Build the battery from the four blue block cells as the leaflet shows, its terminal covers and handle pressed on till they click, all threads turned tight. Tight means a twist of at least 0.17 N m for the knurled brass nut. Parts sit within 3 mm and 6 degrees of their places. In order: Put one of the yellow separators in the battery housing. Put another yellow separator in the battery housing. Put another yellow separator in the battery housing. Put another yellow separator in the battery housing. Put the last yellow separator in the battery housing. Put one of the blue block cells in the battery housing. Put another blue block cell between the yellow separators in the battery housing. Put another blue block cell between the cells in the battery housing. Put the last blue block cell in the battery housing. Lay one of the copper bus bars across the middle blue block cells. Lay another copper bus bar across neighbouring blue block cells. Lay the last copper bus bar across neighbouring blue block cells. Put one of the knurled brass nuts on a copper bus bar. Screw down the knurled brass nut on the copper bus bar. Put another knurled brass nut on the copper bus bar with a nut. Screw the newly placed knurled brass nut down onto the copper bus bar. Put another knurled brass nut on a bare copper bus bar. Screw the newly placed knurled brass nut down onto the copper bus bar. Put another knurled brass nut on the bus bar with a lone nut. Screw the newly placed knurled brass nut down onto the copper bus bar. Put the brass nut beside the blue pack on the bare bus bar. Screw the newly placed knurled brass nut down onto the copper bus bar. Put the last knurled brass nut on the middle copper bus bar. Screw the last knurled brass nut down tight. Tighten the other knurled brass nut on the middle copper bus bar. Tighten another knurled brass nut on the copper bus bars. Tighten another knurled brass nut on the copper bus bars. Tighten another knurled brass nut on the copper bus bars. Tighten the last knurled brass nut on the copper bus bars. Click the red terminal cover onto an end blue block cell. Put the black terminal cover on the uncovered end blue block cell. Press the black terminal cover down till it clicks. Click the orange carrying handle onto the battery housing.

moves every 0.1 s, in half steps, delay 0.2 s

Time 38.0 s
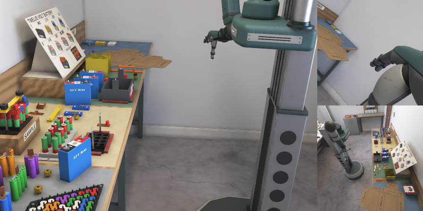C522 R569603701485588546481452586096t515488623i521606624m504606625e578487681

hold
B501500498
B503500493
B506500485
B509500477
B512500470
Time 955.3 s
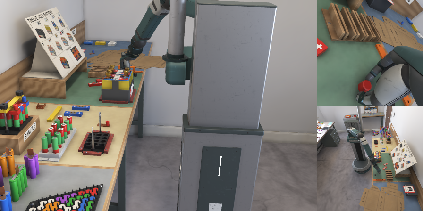C522 R462650728500600500447500585014t515527624i515567626m506544574e516540649

Rt500504500i501493500
Rt500504499i501494498
Rt501512496i502488495m500500497
Rt502520493i503482492
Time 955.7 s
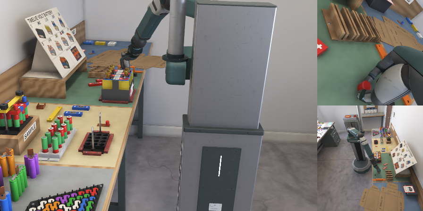C522 R462650728500600500447500585008t515530625i516561626m506544574e516540649

Rt502520493m500500497
Rt502520493i503482493m500500497
Rm500500497
Rm500500497
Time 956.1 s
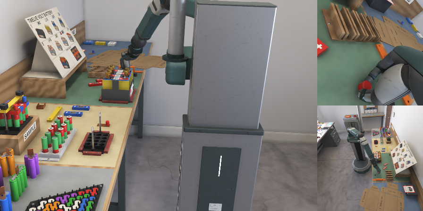C522 R462650728500600500447500585006t515531624i516560625m507544571e516540649

Rt502519494m500500497
hold
R501484499m500500497
R500460497
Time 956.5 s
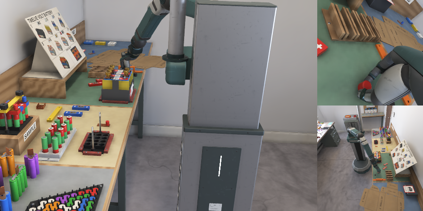C522 R462650728500600500447500585006t515531624i516560625m507544568e516540649

R497434489500498500500m500500497
R495418473500496500500
R491404459500496500500
R490394449500494500500
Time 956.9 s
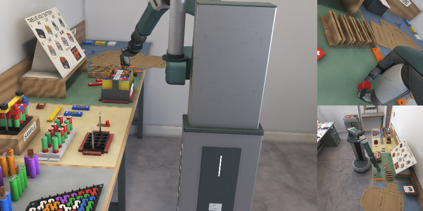C522 R461642727500600500447500585006t515531624i516560625m507544564e516533647

R488388440500492500500
R489388430499492499500
R490404411499490499500
R489428391499488499500
